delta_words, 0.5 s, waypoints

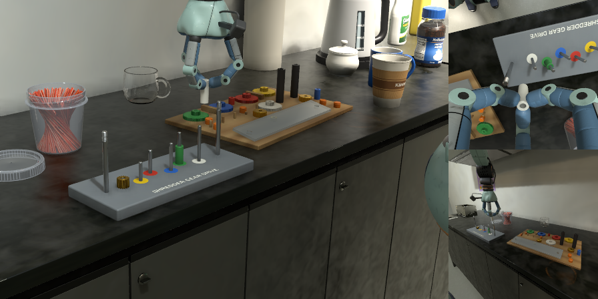R -25 304 1138, -1 100 1, -100 -1 -8, 9, tips 0 -13 132, 11 6 132, -10 6 132. Base. Camera 447, 1 34 94, 100 -3 0

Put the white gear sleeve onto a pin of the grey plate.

R left 6 down 17 near 27 ccw 2 close 9t500504498i494497496m506497496 B500500500
